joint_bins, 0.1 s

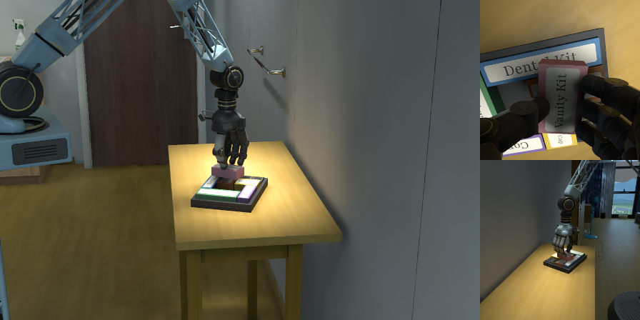R joints 1 42 7 107 -9 31 -24, 702 47 103, 0 0 -100, 81 58 0, 30, tips 0 -23 176, 30 30 178, 0 30 178, -30 30 178. Torso joints 570. Camera -148 -1823 780, 41 86 -31, 90 -43 0

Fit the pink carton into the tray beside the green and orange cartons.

139 127 133 132 124 127 111 26 128 128 128 128 128 128 128 128 128 128 128 128 128
